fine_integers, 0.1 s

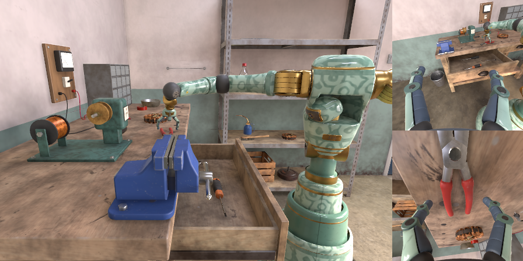R 149 -629 912, -25 -25 -94, 53 -84 9, 69, tips 0 -40 97, 0 40 97. L 331 123 1152, 21 -96 -21, -97 -18 -17, 83, tips 0 50 96, 0 -49 97. Camera 992 -191 1162, -90 -33 -27, -34 94 0
14913,-62901,91194,28167,7928,-4627,6884,0,-4021,9666,0,3953,9703,33105,12294,115219,14523,-13926,13575,8320,0,4966,9636,0,-4936,9670

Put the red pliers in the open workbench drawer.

14693,-63138,89690,28166,7929,-4616,5040,0,-3378,9716,0,3108,9753,33104,12314,115216,14504,-13911,13589,8320,0,4966,9636,0,-4936,9670
